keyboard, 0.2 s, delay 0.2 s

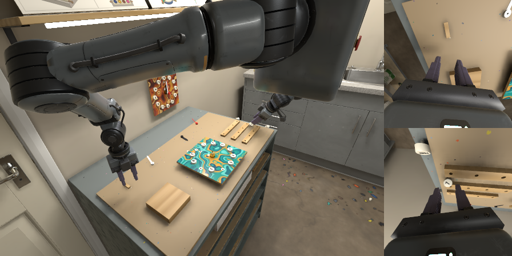R 334 567 981, -43 79 44, -49 21 -85, 36. L -277 529 522, 0 100 0, 85 0 52, 36. Base. Camera 633, -4 52 85, 100 7 0

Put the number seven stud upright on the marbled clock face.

R> a6 f12 w6 q1
